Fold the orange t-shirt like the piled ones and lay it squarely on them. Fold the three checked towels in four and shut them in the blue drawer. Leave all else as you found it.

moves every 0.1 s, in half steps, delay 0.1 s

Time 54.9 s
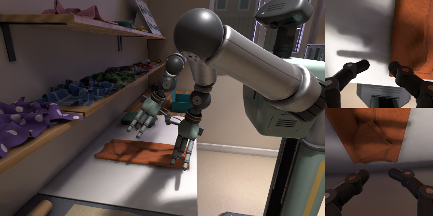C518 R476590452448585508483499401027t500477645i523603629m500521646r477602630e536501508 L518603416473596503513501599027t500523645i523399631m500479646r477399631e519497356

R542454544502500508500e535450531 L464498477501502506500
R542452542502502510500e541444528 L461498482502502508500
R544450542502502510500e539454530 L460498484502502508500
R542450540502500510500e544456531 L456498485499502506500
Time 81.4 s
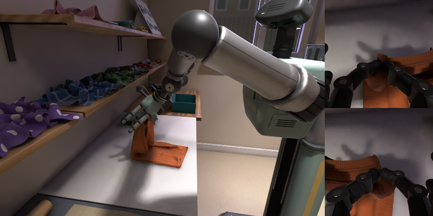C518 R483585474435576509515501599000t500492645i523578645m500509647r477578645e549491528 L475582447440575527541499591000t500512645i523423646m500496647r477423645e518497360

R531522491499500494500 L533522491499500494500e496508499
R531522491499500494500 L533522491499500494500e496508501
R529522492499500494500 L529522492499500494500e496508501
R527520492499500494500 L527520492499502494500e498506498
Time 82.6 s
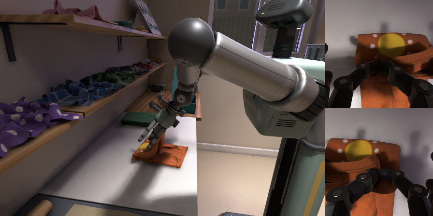C518 R500600469446584504514504599000t500492645i523578645m500509647r477578645e545495525 L493597442452584525541497591000t500512645i523423646m500496647r477423645e516501361

R525520492499500494500e492512500 L527520492499500494500
R527518492499500494500e491512498 L527520492499500494500
R525516492497500495500e494510499 L527518492499500494500
R523514493497500495500 L525514492499500494500
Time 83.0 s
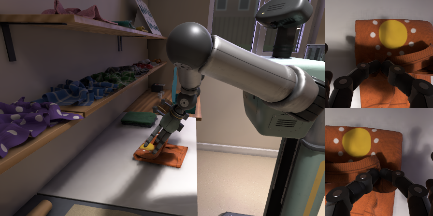C518 R506604468450586503515505599000t500492645i523578645m500508647r477578645e543498524 L499602440456587524541495591000t500512645i523423646m500496647r477423645e515503361

R518512496499500496500 L520510496499500496500
R514508497499500496500 L514508497
L508504498500500498500
hold
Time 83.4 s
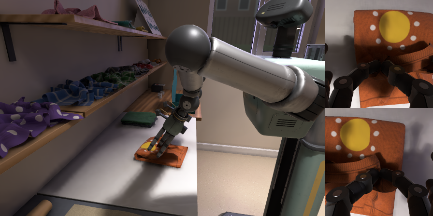C518 R509607467452588502515505599000t500492645i523578645m500508647r477578645e542499523 L502605439458588524541495591000t500512645i523423646m500496647r477423645e514504361

hold
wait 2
R504502499 L504500499
R508506498 L508506498
R512510497500500498500 L512510497500500498500
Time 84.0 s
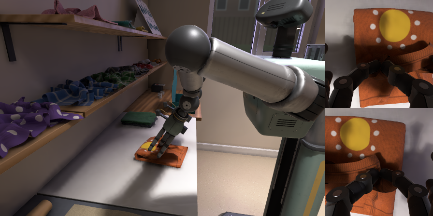C518 R509607467452588502515505599000t500492645i523578645m500508647r477578645e542499524 L503605439459588524541495591000t500512645i523423646m500496647r477423645e514504361

R514512497 L513514495
R514514497500500498500 L515516495500500498500
R515516495499498496500 L517518494499500496500
R517516494 L518518496499500496500
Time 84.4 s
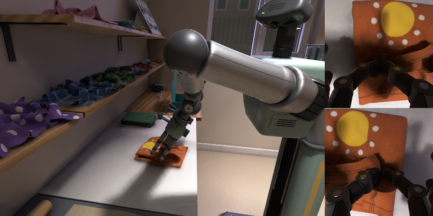C518 R512610466454589502515506599000t500492645i523578645m500508647r477578645e541501523 L505609438460589524541494591000t500512645i523423646m500496647r477423645e514506362

R518516496498500498500 L518520496499500496500
R516516497497500497500 L516518497
R515516495 L517518494500502498500
R513516495500500498500 L515518495499502496500
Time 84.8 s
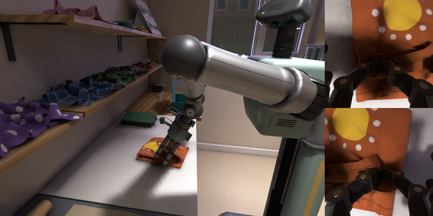C518 R515614465456590500514507599000t500492645i523578645m500508647r477578645e540504523 L508613437463590523541494591000t500512645i523423646m500496647r477423645e513509363

R513514495500500498500 L513514495
R512510497 L512512497
R510506500500500498500 L510508498500500498500
hold
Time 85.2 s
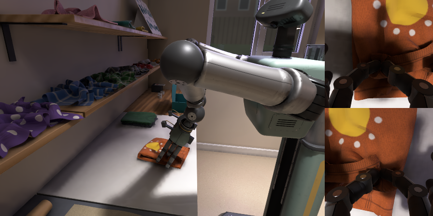C518 R517617464457590500514507599000t500492645i523578645m500508647r477578645e538506521 L511617437464591523541493591000t500512645i523423646m500496647r477423645e512512363

R502500500
hold
L502500500
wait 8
R504498501t500529481i500502499m500459469r500503499 L503498497t500486493i500496498m500521487r500497498
R505498503t500511492i500512494m500480487r500512494 Lt500497497i500487493m500505495r500487493
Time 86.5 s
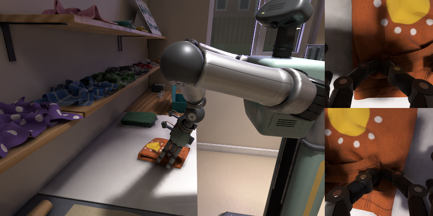C518 R518617464458591500514507599000t500492645i523578645m500508647r477578645e538507521 L511617436465591523541493591000t500512645i523423646m500496647r477423645e512512363

R505498503t500490499i500521487m500506498r500517490 L503498495t500509499i500482489m500487499r500482490
R505500503t500484500i500519488m500515500 L501498496t500513500i500483489m500482500r500485491
R505498503t500482501i500512491m500518501r500513490 L501498496t500514501i500487491m500481501r500487491
R505498503t500488500i500506495m500512501r500510492 L501498496t500508501i500491493m500489501r500491493
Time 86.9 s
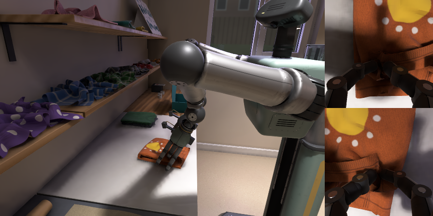C518 R518617465458591500514507599010t500485644i523597634m500512645r477593637e538507522 L511617436465591523541493591013t500518644i523406636m500487646r477406636e512512362

R503498503t500495500m500504500 L501498496t500503500m500496500
R505498505t500499500 L501496496
R505498505 L501496496i500498498
R505496503t500501500 L501496496
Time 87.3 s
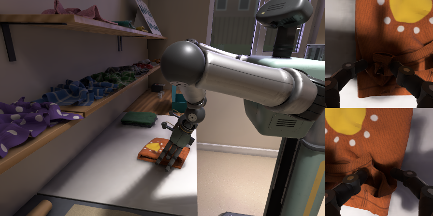C518 R519617466458591500514507599032t500474645i523602630m500524646r477603629e539507523 L511617435465591523541493591031t500525645i523399631m500476647r477398630e512512360

R503494503 L501496496
R503490503 L501492494498500502500e503490503
R505480503502500502500 L501478494499500504500e507478505
R507466505505500503500 L501466496499500504500
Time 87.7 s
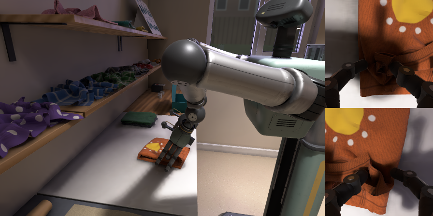C518 R519616467458591500514507599031t500475645i523602629m500524646r477603629e540506524 L511616433464591523541494591031t500525645i523399631m500476647r477398629e513511360

R507462505505500503500 L501462496499500504500
R503466503505500503500e510468490 L500464498499498506500
R493474508505502505500 L490472502499500506500
R484480510504500507500 L479480507500500508500
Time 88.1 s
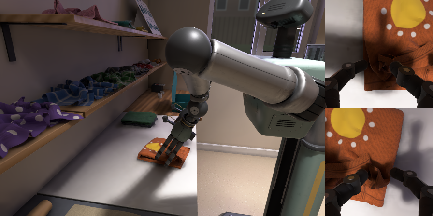C518 R520609468456590503514504599031t500475645i523602629m500524646r477603629e542499522 L511608432461589522541496591031t500525645i523399631m500476647r477398629e515505360

R470484511504500509500 L465484510500500508500
R456484514504500509500 L452484515502500510500
R442486517504500509500 L439486520502500510500
R432488519502500508500 L431490521502500510500
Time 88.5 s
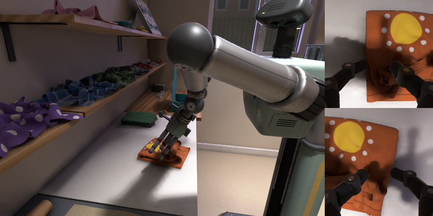C518 R513605470450587506514502599031t500475645i523602629m500524646r477603629e543497523 L503604435455587522541498591031t500525645i523399631m500476647r477398629e515503359

R423492521502500508500 L420494526502498510500e495512505
R423494523504500509500 L420496526500498508500e494512510
R452496515 L450496517501500506500e497506505
Le500502500
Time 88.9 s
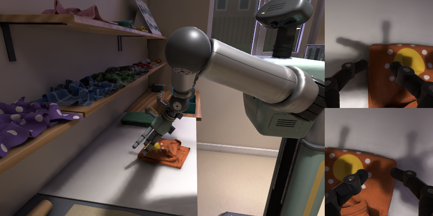C518 R496604475445583508514500599031t500475645i523602629m500524646r477603629e544500527 L486603440450584522541500591031t500525645i523399631m500476647r477398629e514506360

hold
hold
L502498500
hold
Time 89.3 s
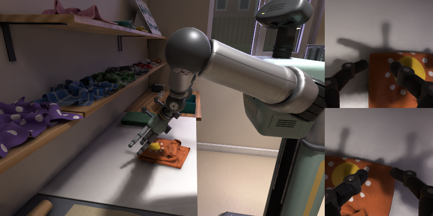C518 R494603475445583508514500599031t500475645i523602629m500524646r477603629e544500528 L484603440449583523541500591031t500525645i523399631m500476647r477398629e514506360

R500500500 L500500500
hold
R502500500
hold
hold
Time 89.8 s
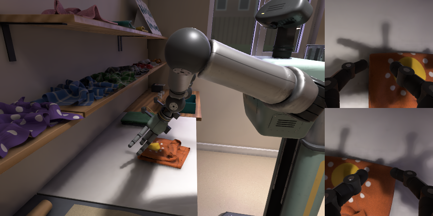C518 R494604475445583508514500599031t500475645i523602629m500524646r477603629e544500528 L483603440449583523541500591031t500525645i523399631m500476647r477398629e514506360

hold
R502506500500502500500t500498500m500502500 L501508504t500502500m500498500
R502516500500504500500 L500516508
R500526502500506500500t500498500 L496526511498502500500t500502500
R498534502500508500500e482522485 L495532513
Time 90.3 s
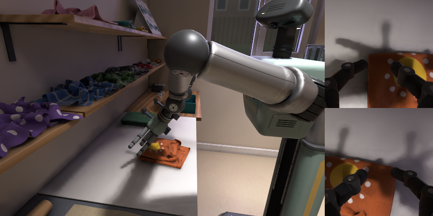C518 R494606475445583509516500599034t500474645i523602629m500525646r477603629e543501527 L483605441449583523541500591033t500526645i523399631m500475647r477398629e514507361

R499538504500510498500e482522483 L495536513500502498500
R500538502500510498500 L495538513
R502534500500510500500 L496534511500502500500
R502532502500508500500 L498530509500502500500
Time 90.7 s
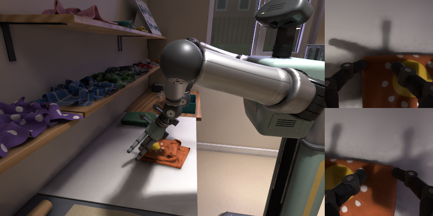C518 R493614476446584512522500597035t500473645i523602629m500526646r477603629e539506523 L481613444450584523542500591034t500527645i523399631m500475647r477398629e511512365

R500526502500506500500 L499524504
R500522500 L502520502
R500518500500502500500 L500518500
R500516500 L500518500
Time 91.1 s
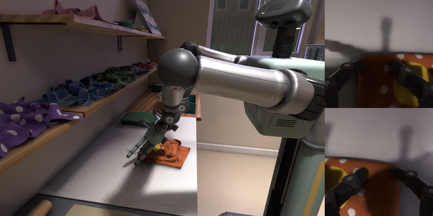C518 R493620476447584515527500596035t500473645i523602629m500526646r477603629e537511521 L481619445451584524543500590035t500527645i523399631m500475647r477398629e510517367

R502516500 L500516500
R502514500 L502512500
R500510500 L502510500
R500506500 L502508500
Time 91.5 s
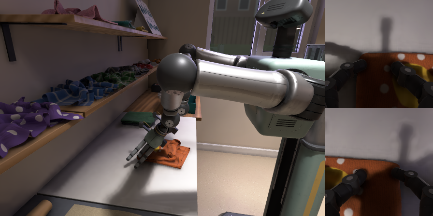C518 R493624477447584515527500596035t500473645i523602629m500526646r477603629e536514520 L480622446451584524543500590034t500527645i523399631m500475647r477398629e510519367

R500504500 L502508500
Rt500499500
L502508498t500502501m500499500
hold
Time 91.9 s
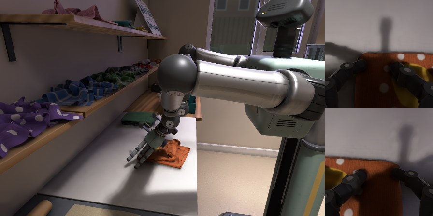C518 R493624476447584515527500596035t500474645i523602629m500526646r477603629e536514520 L481623446450583524543500590034t500526644i523399631m500475646r477398629e510520367

Rm500500501
L502508498498500498500
Rt500498501 Lt500502501m500499501
hold
hold
hold
Lt500503501
L502508500
hold
hold
hold
hold
Lm500498501
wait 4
Rt500498500
Lt500504501
Rt500499500m500499500 Lt500502501i500498498m500500501
Rt500504500m500495500 Lt500497500m500504500
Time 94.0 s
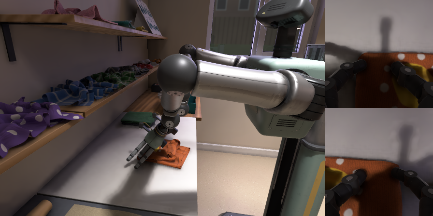C518 R493624476447584515527500596035t500473645i523602629m500525647r477603629e536514520 L481623446451584524543500590034t500527645i523399631m500475647r477398629e510520367

R502504498 L502506502t500495500m500505500
R499504496t500505500m500495500 Lm500505500
Rt500505500m500495500 L502506502t500495500m500505500
R502502498t500505500m500494500 Lt500495500m500505500
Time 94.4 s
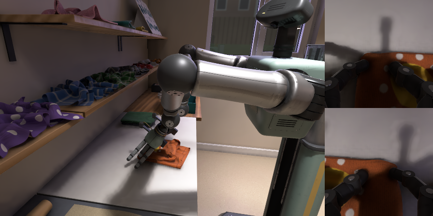C518 R493624476447583515527500596028t500476645i523602629m500522647r477603629e535514520 L481623446451584524543500590027t500524645i523400631m500479647r477398629e510520367

R502502498t500505500 L502506502m500505500
R502504498t500505500m500494500 Lt500495500m500506500
R502504498t500506500m500493500 L502508502t500495500m500506500
R502504498m500493499 Lt500495500m500506499
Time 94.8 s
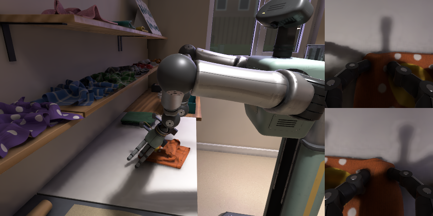C518 R493624475447583515527500596023t500479645i523602629m500519648r477603629e535514519 L481622447451584524543500590021t500520645i523400631m500482647r477398629e510520368

R500504498t500504500m500492499 L502508500t500501500m500507499
R500504498t500510496i500499500m500484494r500498501 L502508502t500501500
R502504498t500523490i500497503m500467482r500495505 Lm500506500
Rt500533481i500494505m500456468r500494505 Lm500506500
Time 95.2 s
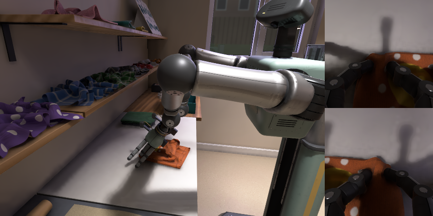C518 R492624475447583515527500596010t500483645i523601630m500511646r477601630e535515519 L481622447451584524543500590016t500520645i523400631m500486647r477398629e509520369

Rt500531482i500494505m500460470r500494505 Lm500506499
Ri500494505r500494505 Lt500491497i500499499m500514494r500501500
Ri500494505r500493505 L504508501t500478491i500501501m500531482r500503503
Ri500493505r500493505 Lt500468483i500504503m500542468r500506505
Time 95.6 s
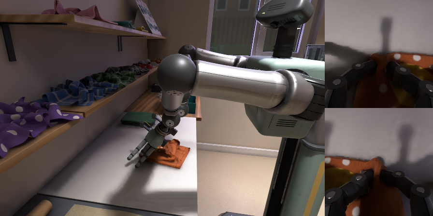C518 R492624475447583515527500596003t500487644i523595636m500507644r477595636e535515519 L481623447451584524543500590009t500519644i523400632m500492645r477399630e509520369

Rr500493504 Lt500469482i500506505m500539469r500506505
R502502500r500493504 Li500507505m500538470r500506505
Ri500497502r500493504 L502506498t500470483i500507505r500506505
Ri500497502r500493504 Li500506504r500507505
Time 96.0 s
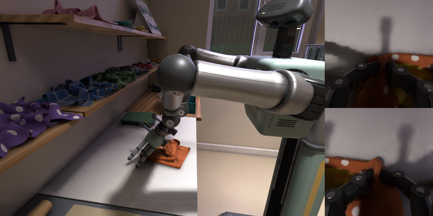C518 R492624475447583515527500596003t500487644i523589640m500507644r477589639e535515518 L481623448451584524544499590002t500516643i523407637m500495643r477405636e509520369

Rr500493504 Li500506504
Li500505503
Rr500493504 Li500504502r500503502
Lr500503502
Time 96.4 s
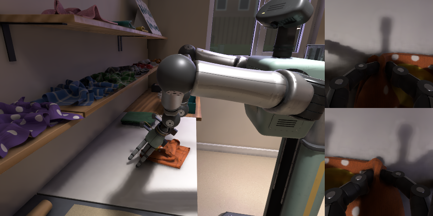C518 R492624475447584515527499596003t500487644i523586642m500507644r477588640e535515518 L481623448451584524544499590002t500516643i523415642m500495643r477411640e509520369

Rr500493504 Li500503502r500503502
Li500504502r500502501
hold
Li500501500
Li500501500r500503502
Li500502501r500504502
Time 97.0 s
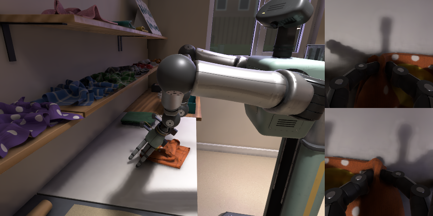C518 R492624475447584516527499596003t500487644i523586642m500507644r477587641e535515518 L481623448451584524544500590002t500516643i523419644m500495643r477413641e509520369

Li500503501r500503502
Li500503501
R502500500 L502504498r500503502
R502494500 L503498497r500501501
R504488499 L503490497
R504480499 L503480497r500499499
